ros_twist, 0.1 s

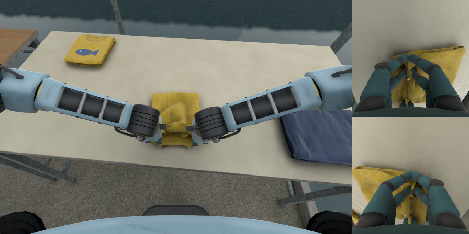R 404 -84 31, 37 0 -93, -93 0 -37, 0, tips 19 -3 131, 19 7 132, -19 12 130, -19 -5 132. L 411 76 33, 38 0 -93, 93 0 38, 0, tips 19 5 132, 19 -11 133, -19 -13 130, -19 5 131. Base. Head 0 57. Camera 123 0 575, 54 0 -84, 0 -100 0

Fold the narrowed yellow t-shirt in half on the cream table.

right_twist: {linear: {x: 0.000, y: 0.000, z: 0.000}, angular: {x: 0.00, y: 0.14, z: 0.00}}
right_gripper: {position: 0.000}
right_thumb: {thumb_x: 0.000, thumb_y: -0.155, thumb_z: 0.060}
right_index: {index_x: 0.000, index_y: 0.175, index_z: 0.095}
right_middle: {middle_x: 0.000, middle_y: 0.152, middle_z: 0.080}
right_ring: {ring_x: 0.000, ring_y: -0.176, ring_z: 0.100}
left_twist: {linear: {x: -0.005, y: 0.000, z: -0.002}, angular: {x: 0.00, y: 0.14, z: 0.00}}
left_gripper: {position: 0.000}
left_thumb: {thumb_x: 0.000, thumb_y: 0.160, thumb_z: 0.064}
left_index: {index_x: 0.000, index_y: -0.170, index_z: 0.095}
left_middle: {middle_x: 0.000, middle_y: -0.144, middle_z: 0.076}
left_ring: {ring_x: 0.000, ring_y: 0.167, ring_z: 0.096}
cmd_vel: {linear: {x: 0.000, y: 0.000}, angular: {z: 0.00}}
head: {pan: 0.00, tilt: 0.00}
